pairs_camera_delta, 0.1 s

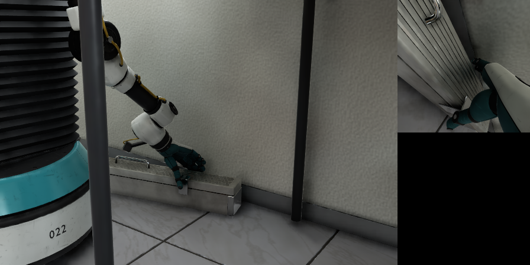R -39 149 1440, 42 91 -3, 40 -15 90, 96, tips 17 4 126, 24 138 104, 4 140 116, -15 130 110, -33 118 92. Camera 650, 1 -95 -30

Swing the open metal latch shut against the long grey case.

position x=+1 y=-1 z=+3 rotation rx=+0.3 ry=+0.0 rz=-0.1 thumb thumb_x=-1 thumb_y=-14 thumb_z=-2 index index_x=+1 index_y=-16 index_z=+11 middle middle_x=-3 middle_y=-16 middle_z=+10 ring ring_x=-3 ring_y=-17 ring_z=+9 little little_x=+3 little_y=-7 little_z=+6
